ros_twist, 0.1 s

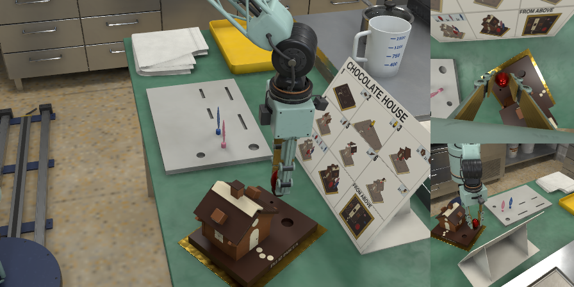R 872 -383 100, 0 1 -100, -13 -99 -1, 41. Camera 512 -1253 909, 18 78 -61, 97 -23 0

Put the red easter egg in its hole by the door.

twist: {linear: {x: -0.008, y: -0.192, z: -0.012}, angular: {x: 0.05, y: -0.01, z: 0.13}}
gripper: {position: 0.039}
